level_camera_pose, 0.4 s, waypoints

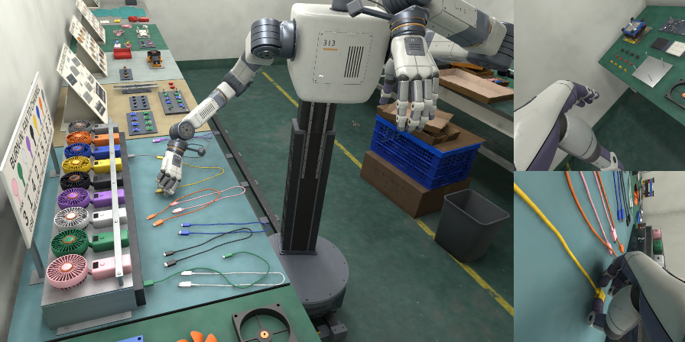R -289 790 1078, -56 79 -25, 40 -1 -92, 8, tips 17 31 106, 18 65 107, 6 43 74, -10 40 66, -21 39 60. L 278 293 691, 0 100 0, -4 0 100, 96, tips 15 12 123, 21 -106 124, 4 -106 125, -13 -107 122, -28 -104 102. Base. Camera 791, 3 54 84, 100 -5 0
R428698520444579475540499408008t500500500i500500500m500500500r500500500l500500500 L569573423500600500496500600096t500500500i500500500m500500500r500500500l500500500 B500500500

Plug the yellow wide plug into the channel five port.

R427699520444579476540500408008t500498501i501491501
